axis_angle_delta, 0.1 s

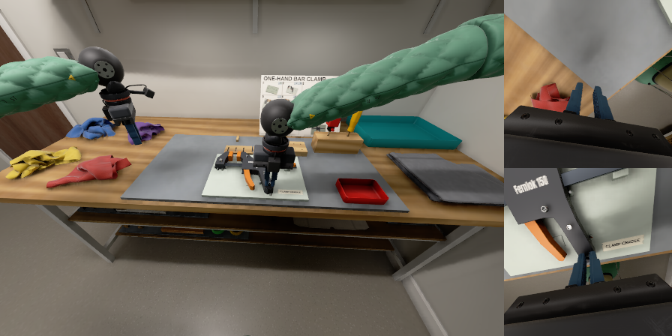R 535 -28 68, 1 3 -100, 0 -100 -3, 8. L 624 420 155, 0 0 -100, -87 -50 0, 21. Base. Head 3 38. Camera 146 8 436, 78 4 -63, 5 -100 0

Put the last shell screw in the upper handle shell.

right position: 0.1 0.1 -0.1; rotation: -0.89 0.40 0.21 0.1; gripper: 0.0
left position: 0.0 0.0 0.0; rotation: 0.99 0.09 -0.14 0.1
base: 0.0 0.0 0.0
